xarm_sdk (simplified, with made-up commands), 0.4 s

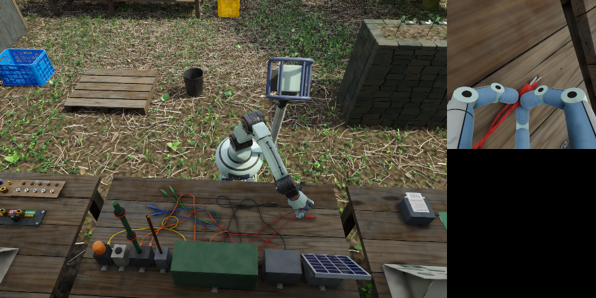R 470 322 48, -1 51 -86, 85 45 26, 7, tips 0 -14 133, 7 4 128, -11 8 133. Base. Camera 1264 -62 1359, -67 -2 -74, -3 100 0
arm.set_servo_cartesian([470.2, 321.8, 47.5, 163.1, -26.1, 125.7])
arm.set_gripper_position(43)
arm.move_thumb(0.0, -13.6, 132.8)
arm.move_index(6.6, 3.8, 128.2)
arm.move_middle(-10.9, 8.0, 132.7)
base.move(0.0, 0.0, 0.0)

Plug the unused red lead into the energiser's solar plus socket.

arm.set_servo_cartesian([484.7, 295.9, 75.1, 161.2, -26.0, 116.7])
arm.set_gripper_position(0)
arm.move_thumb(0.0, -8.2, 129.3)
arm.move_index(4.6, 2.8, 128.2)
arm.move_middle(-4.9, 3.0, 127.7)
base.move(0.1, 0.0, 0.0)
